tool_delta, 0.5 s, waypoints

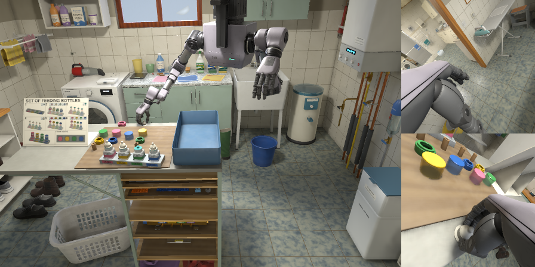R -425 834 1769, 0 100 1, -77 1 -63, 25, tips 15 27 124, 22 67 125, 5 67 125, -11 40 63, -27 38 57. L 237 379 1073, 0 100 0, 51 0 86, 96, tips 15 12 123, 26 -105 124, 5 -106 125, -16 -106 122, -40 -102 103. Base. Camera 851, -1 47 88, 100 3 0

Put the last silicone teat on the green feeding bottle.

R530518458500500494484t500506499i500495499m500496499r500501495l500501496 L500500500t500500500m500500500 B500500500
